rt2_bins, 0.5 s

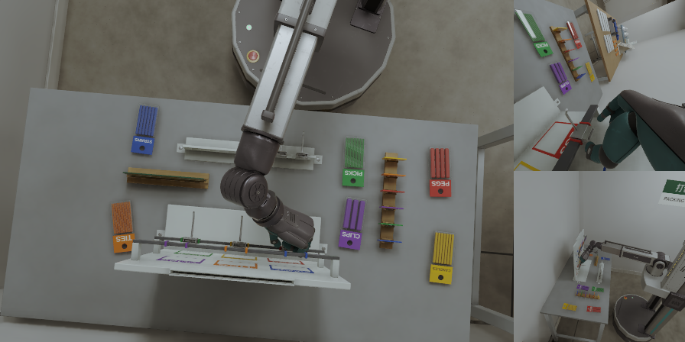R 775 138 963, 55 13 -83, -25 97 -2, 21, tips 15 19 122, 15 76 123, 7 35 85, -8 31 78, -18 32 70. Base. Camera 757 50 2066, -9 -3 -99, -34 94 0

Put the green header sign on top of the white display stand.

0 121 126 138 128 129 128 197 128 128 128 128 128 128 128 128 129 128 128 128 128 128 128 128 128 128
